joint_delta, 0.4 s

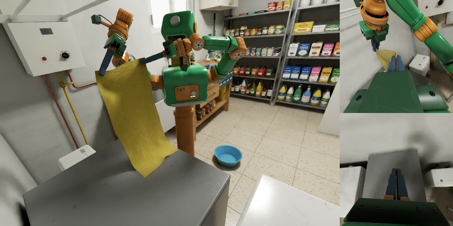R joints 155 43 -101 72 83 -115 -112, 384 -335 408, 55 -42 -72, -75 -62 -22, 2. L joints 136 15 -91 92 -23 24 143, 279 -195 414, 2 -97 -23, -97 4 -25, 2. Torso joints 755. Camera 951 -117 510, -89 1 -46, 6 99 -9

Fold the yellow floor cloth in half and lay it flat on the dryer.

R539490496449465498275498 L530460520482507474508498
